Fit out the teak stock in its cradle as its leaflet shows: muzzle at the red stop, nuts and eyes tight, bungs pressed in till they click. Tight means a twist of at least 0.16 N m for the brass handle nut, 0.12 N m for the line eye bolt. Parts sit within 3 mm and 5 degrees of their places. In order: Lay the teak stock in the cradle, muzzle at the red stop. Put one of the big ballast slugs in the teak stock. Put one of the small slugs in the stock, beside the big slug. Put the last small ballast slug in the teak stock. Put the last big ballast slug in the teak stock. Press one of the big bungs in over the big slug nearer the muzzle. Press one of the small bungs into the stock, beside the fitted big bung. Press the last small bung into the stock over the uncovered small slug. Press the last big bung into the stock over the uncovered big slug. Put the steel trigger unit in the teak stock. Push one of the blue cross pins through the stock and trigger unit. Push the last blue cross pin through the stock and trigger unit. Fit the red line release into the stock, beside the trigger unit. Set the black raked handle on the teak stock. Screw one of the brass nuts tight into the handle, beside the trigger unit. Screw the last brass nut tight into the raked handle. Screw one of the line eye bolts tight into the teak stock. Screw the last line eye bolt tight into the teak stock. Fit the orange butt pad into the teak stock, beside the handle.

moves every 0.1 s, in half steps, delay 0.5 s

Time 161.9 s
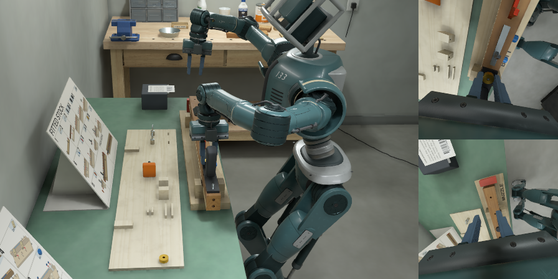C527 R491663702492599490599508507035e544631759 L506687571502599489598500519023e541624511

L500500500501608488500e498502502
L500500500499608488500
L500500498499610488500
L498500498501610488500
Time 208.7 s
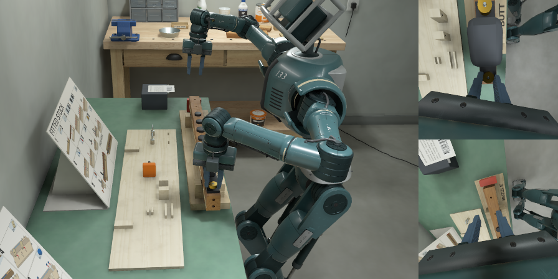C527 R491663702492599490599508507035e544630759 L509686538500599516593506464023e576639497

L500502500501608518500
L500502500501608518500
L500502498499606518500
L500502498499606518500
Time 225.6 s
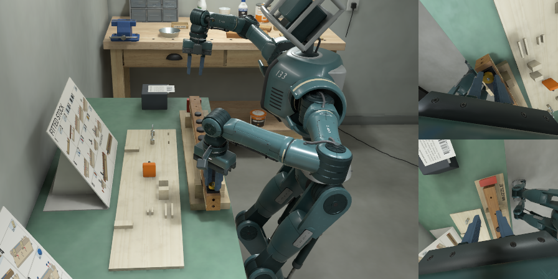C527 R491663702492599490599508507035e545630759 L509687538500599516434488574023e576640497

L500500500500522504500
hold
L500500500500492498500
L500500500501454492500
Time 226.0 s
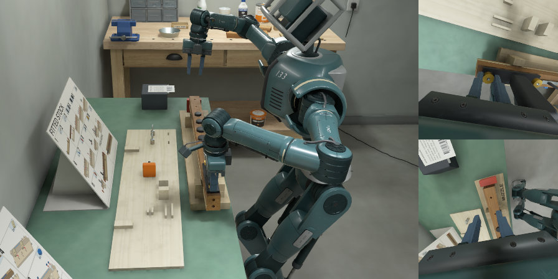C527 R491663702492599490599508507035e545630759 L509687539500599516510484598023e576640497

L500500500501414486500
L500500500501394484500
L500500500501392482500
L500500500501392482500
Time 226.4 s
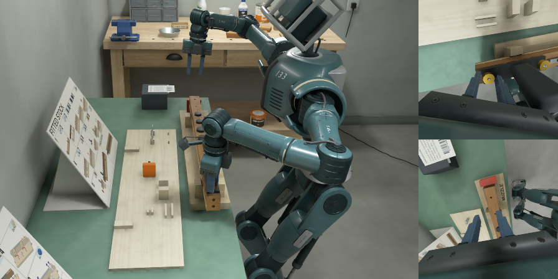C527 R491663702492599490599508507035e545630759 L509687538500599516529485595032e576640497

L500500500501392482500
Re500500498 L500500500501392482500e502492500
L500500500501390482500
L500498500501390482500
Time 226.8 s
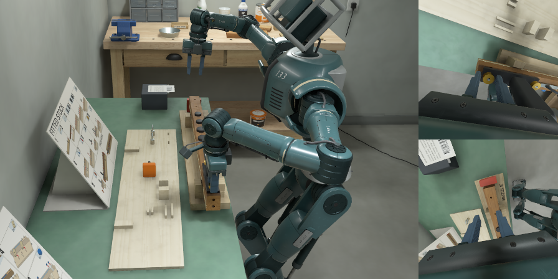C527 R491663702492599490599508507035e545630759 L509687538499599516474484595032e576640497

L502502500501392482500
L500500500501392482500
L500500500501392482500
L500500500501392482500
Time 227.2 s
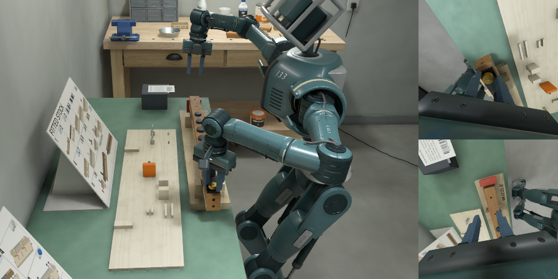C527 R491663702492599490599508507035e545630759 L509687538500599516407494536032e576639497

L500500500501392484500
L500500500501390484500
L500500500501390482500
L500500500501392482500
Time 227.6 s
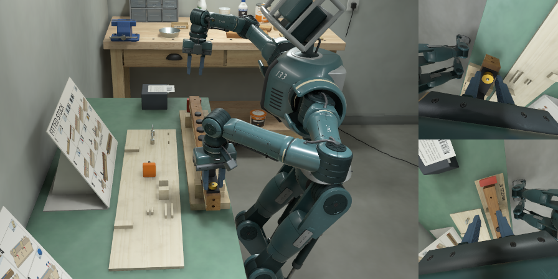C527 R491663702492599490599508507035e545630759 L509687538500599516406505465032e576640497

L500500500501392482500
L500500500501392482500
Re500500498 L500500500501392482500e500492500
L500500500501392482500
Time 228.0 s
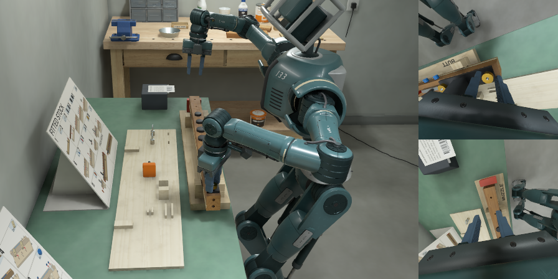C527 R491663702492599490599508507035e545630759 L509687538499599516474515405032e577640497

L498498500501392482500
L500502500501392482500
L500500500501398484500
L500500500501436490500
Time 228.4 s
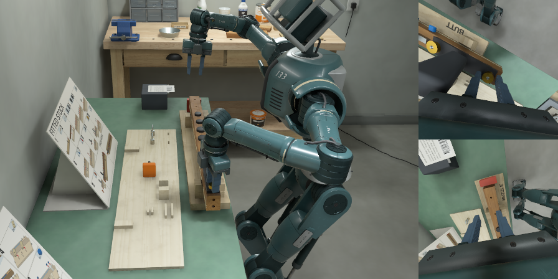C527 R491663702492599490599508507035e545630759 L509687538500599516553514417032e576639497

hold
hold
L500500500500500500493
hold
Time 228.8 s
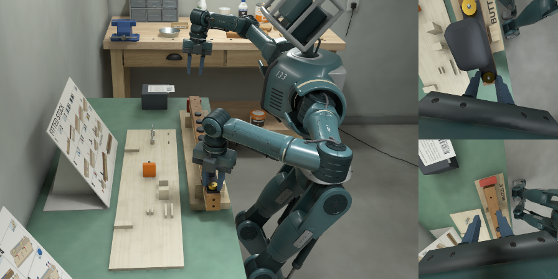C527 R491663702492599490599508507035e545630759 L509687538499599516598504482032e576639497

L500500500500500500493
hold
L498500500500500500493
hold
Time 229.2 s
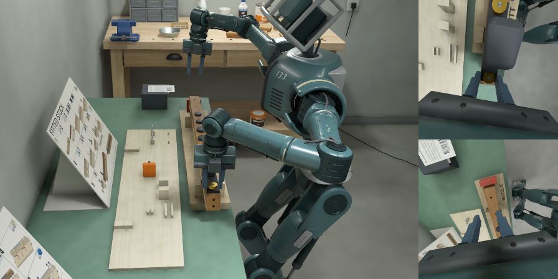C527 R491663702492599490599508507035e545630759 L509687538499599516600501501031e576639497

L498500500500500500493
L498500500500500500504
hold
hold
hold
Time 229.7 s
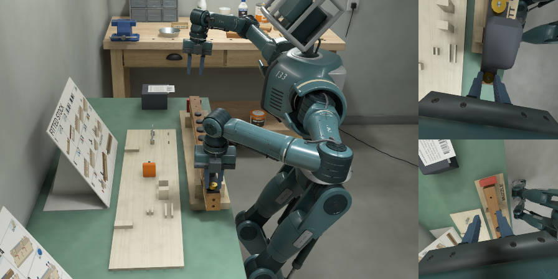C527 R491663702492599490599508507035e545630759 L509687538500599516600500501023e576639497

hold
L498500500499544508500
L498500500499588516500
L498500500499604518500
L498500500499604518500
L498500500501604518500
L498500500501604518500
L500500500500604520500
L500500500500606520500
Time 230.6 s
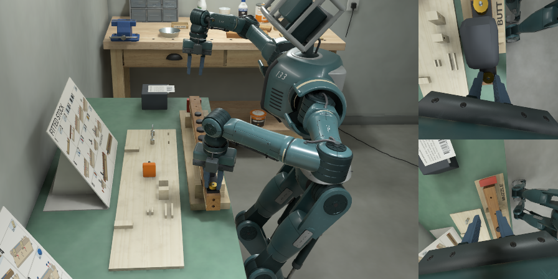C527 R491663702492599490599508507035e545630759 L509687538500599516595505469023e576639497

L500500500499606518500e504496500
L500502498499604518500
L500502498499604518500
L500502498499604516500
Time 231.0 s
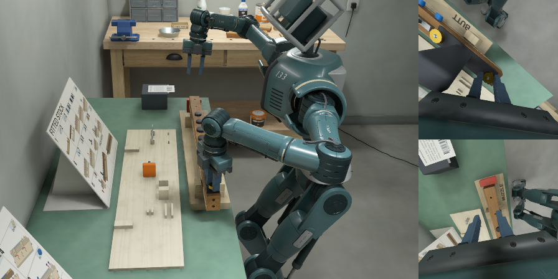C527 R491663702492599490599508507035e545630759 L509687538500599516544514411023e576640497

L500502498499604516500
L500502498499604518500
L498502498499604518500
L498502498497606518500
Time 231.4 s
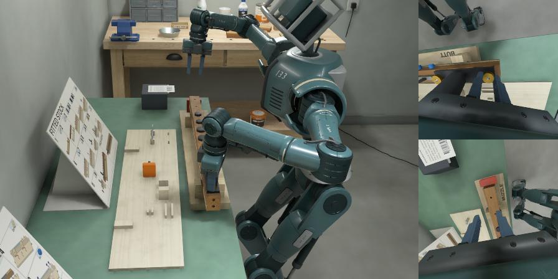C527 R491663702493599490599508507035e545629759 L509687539499599516456514411023e577640497

L498502498497606518500
L498502498499604518500
L498500498499604518500
Re500500498 L498500498498604520500e504494500
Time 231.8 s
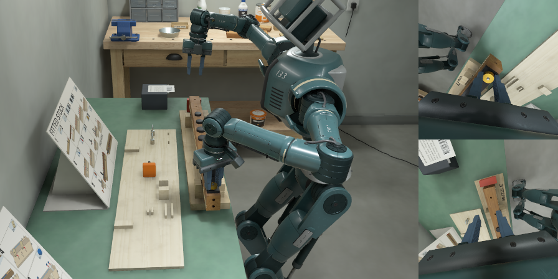C527 R491663702493599490599508507035e545629759 L509687539499599516408506461023e577640497

L498500498498604520500
L498500498499598518500
L498500498499562510500
L500500500500522502504
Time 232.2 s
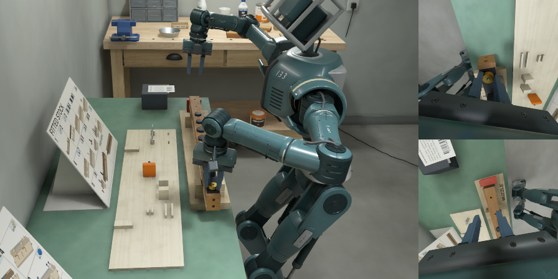C527 R491663702492599490599508507035e545629759 L509687539500599516412493547023e576640497

hold
L502500500500502500500
hold
hold
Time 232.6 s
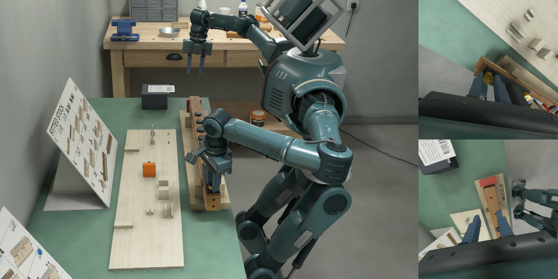C527 R491663702492599490599508507035e545629759 L509687538499599516461485591025e576640497

hold
L502500500502520504500
L502500500501536506500
L502500498500526504500
L500500498
hold
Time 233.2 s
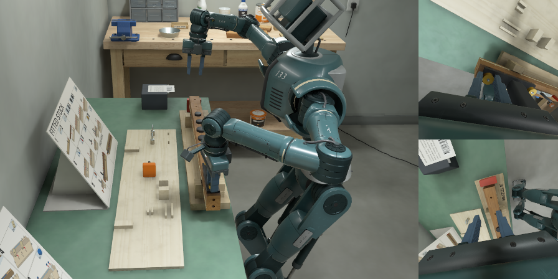C527 R491663702493599490599508507035e545629759 L509687538499599516471485594024e576640497

hold
hold
hold
hold
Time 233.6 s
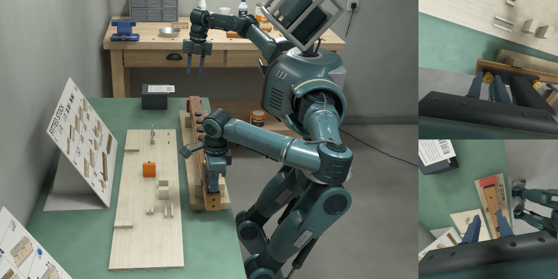C527 R491663702492599490599508507035e545629759 L509687538499599516488484598025e576640497

L500500498500500500514
L500500498500500500511
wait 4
R482514501502500500491 L500478500
R462530503 L500454500
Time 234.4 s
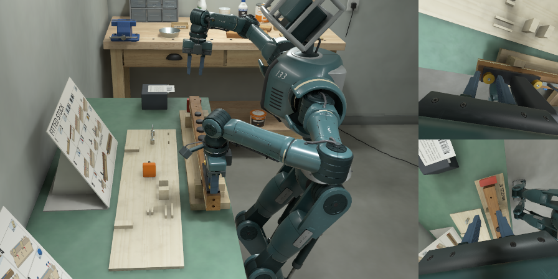C527 R491663702492599490599508507035e545629759 L509687538499599516488484598036e577640497

R444546503502498496500 L498432502
R429558504504500496500 L500418498
R423562504506500497500 L501424482498494502500
R423562504506500497500 L503438464496484506500
R421562504504500498500 L505442444491476509500
R421562504504500498500 L504442430489472511500
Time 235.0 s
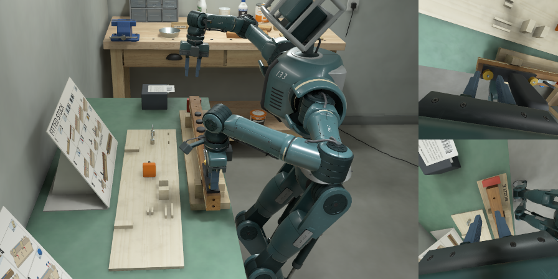C527 R485667702493599491599508507026e540629757 L509680538499599516488484598036e575639497

R421562504506498497500 L503454436491474509500
R423560504 L502472452493480507500
R438550503504500498500 L502488474496488504500
R455536504 L501496492
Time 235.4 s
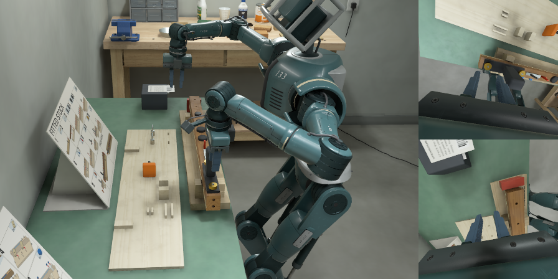C527 R471679703497600495600504508026e531630752 L509666534496599514482485597036e575637497

R476518502502500500500
hold
hold
hold
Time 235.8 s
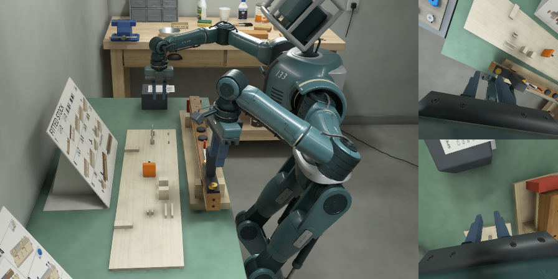C527 R454692704499600498600501508026e519633743 L510656521487599506466490593036e580637496

hold
hold
B500501500
B499505500
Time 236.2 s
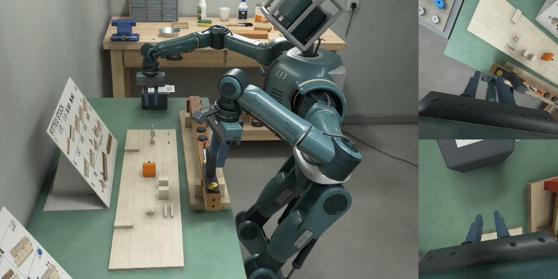C527 R448697705500600500600500508026e514635738 L510656520487599505464490593036e580637496

B499510501
B500515501
B500520501
B500524501
B499528502
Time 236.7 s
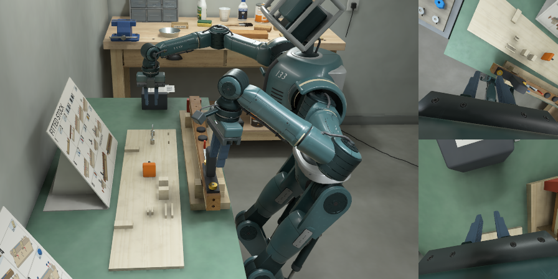C527 R448697704500600500600500508026e515635738 L510656520487599505464490593036e580637496

B499531502
B499533502
B499535502
B499536502
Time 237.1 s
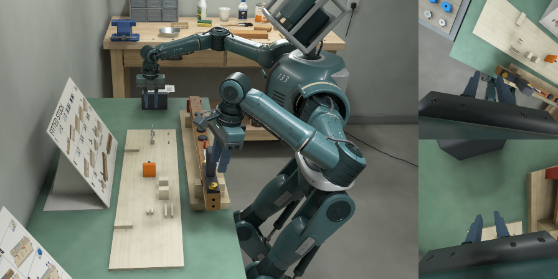C527 R449697695500600500600500509026e515635729 L511656511487599505464490593036e581637487

B500536502
B500535502
B499534502
B499532502
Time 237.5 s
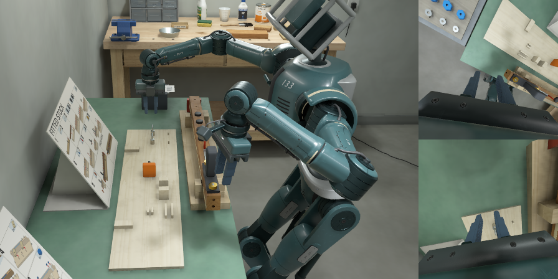C527 R450697682500600500600500509026e516635718 L513656498487599505463490592036e583637477

B499530502
B500526501
B500522501
B500517501
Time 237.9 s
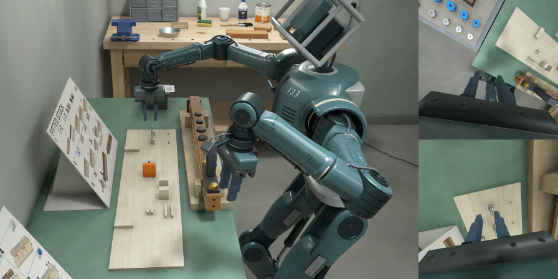C527 R451697663500600500600500510026e517635698 L516656480487599505462490592036e587637457

B499513501
B500508500
hold
hold
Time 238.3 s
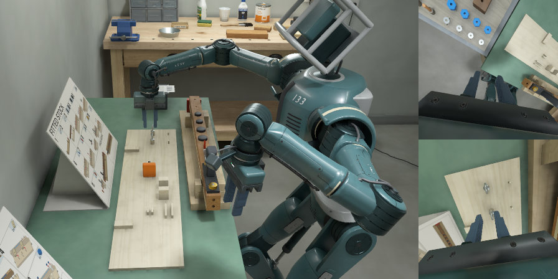C527 R452697652500600500599500510026e518635688 L518656469486599505462490592036e588637448

hold
hold
hold
hold
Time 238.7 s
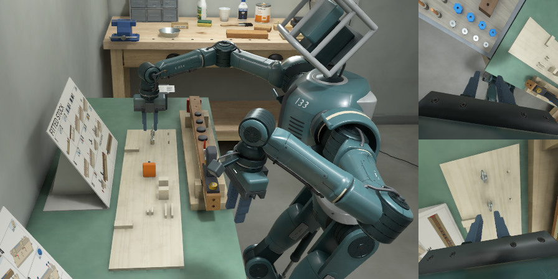C527 R453697647500600500599500510026e518635682 L519656464486599505462490592036e589637442

R500502502
R505508511500502500500
R510514519500504500500
R507510515
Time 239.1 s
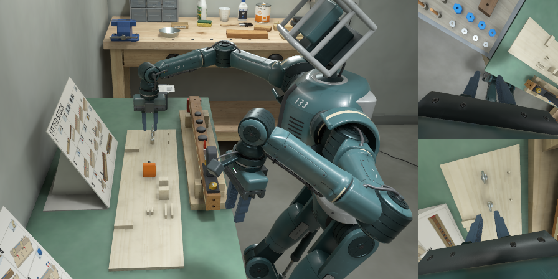C527 R453697647500600500599500510026e518635682 L518656464486599505462490592036e589637442

R501504506
hold
hold
hold
hold
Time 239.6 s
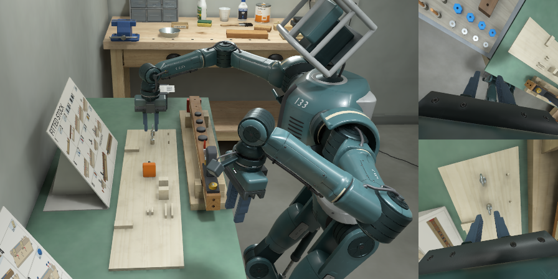C527 R454699650500600500600500509026e520636684 L518656464486599505462490592036e589637442

hold
R502514498
R502530496
R502536498
R500530500
R500516500
hold
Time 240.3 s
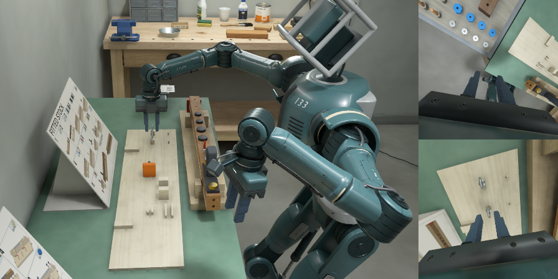C527 R454700650500600500600500509026e520637684 L518656464486599505462490592036e589637442

hold
R500500500500500500474
hold
hold
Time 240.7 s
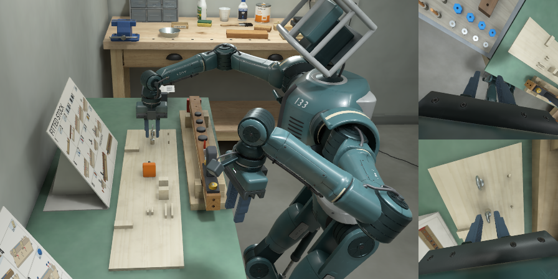C527 R454706650500600500600500509026e520639684 L518656464486599505462490592036e589637442

hold
hold
hold
hold
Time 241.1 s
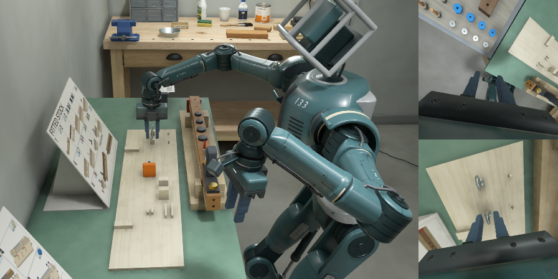C527 R454707650500600500600500509015e520639684 L518656464486599505462490592036e589637442

hold
R500484500
R502466502
R512454517
R526450537
R540452557
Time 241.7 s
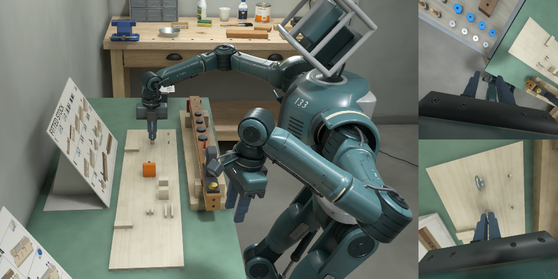C527 R454707650500600500600500509005e520639684 L518656464486599505462490592036e589637442

R549456571
R554462578
R556466580
R556468582500498498500
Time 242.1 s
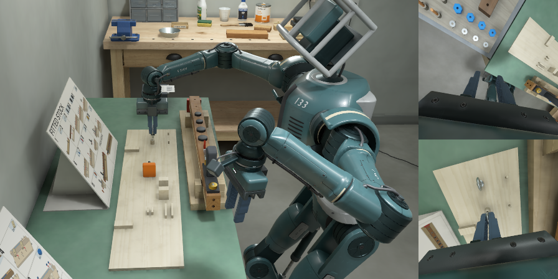C527 R456699652500600500600500509005e523636688 L518656464486599505462490592036e589637442

R558472582
R558474582
R558476582
R558480582
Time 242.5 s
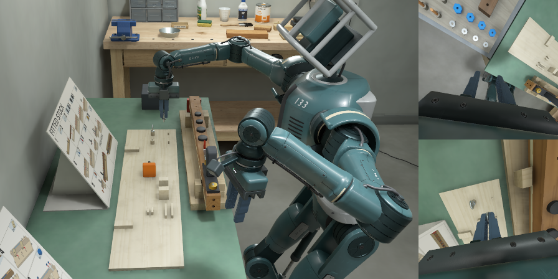C527 R467690668500600500600500509005e538635699 L518656464486599505462490592036e589637442

R556484580
R545492565
R532500544502498500500
R514504522
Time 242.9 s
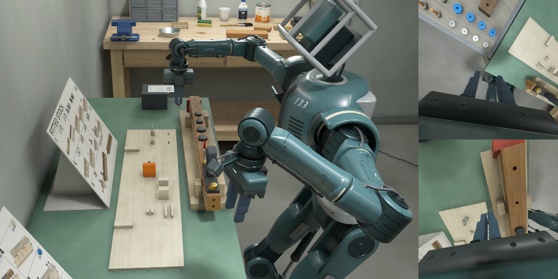C527 R480683686500600499600500510005e553637707 L518656464486599505462490592036e589637442

hold
R500500500
R500500500
hold
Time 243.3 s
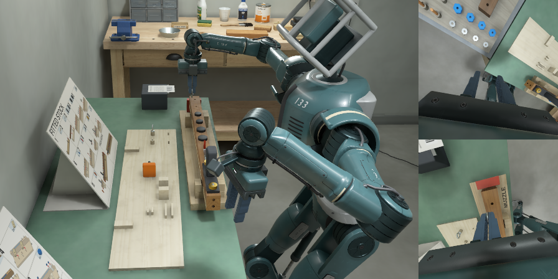C527 R491681702500600499600500510005e565640710 L518656464486599505462490592036e589637442

hold
hold
R500510500500502500500
R502518500
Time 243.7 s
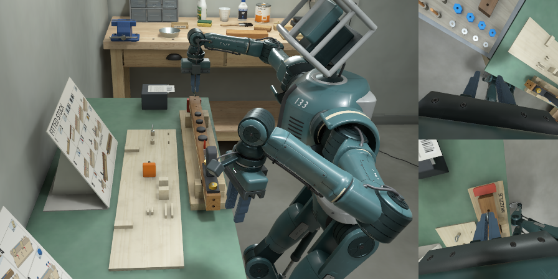C527 R492681703500600500599500510005e565640710 L518656464486599505462490592036e589637442

R502514500
R500508500
R500508498
R500508500
hold
R500502500
